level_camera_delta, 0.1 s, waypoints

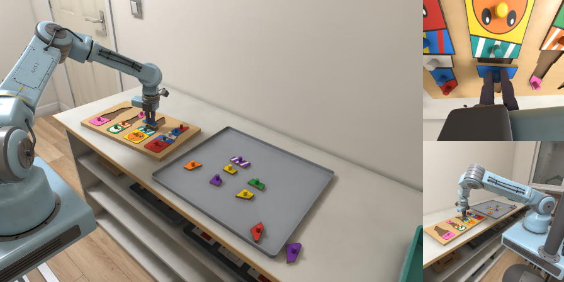R -224 575 1017, -6 100 4, -96 -7 29, 11. Base. Camera 637, 2 55 83, 100 -4 0

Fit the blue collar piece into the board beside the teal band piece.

R500506500500500500489 B500500500
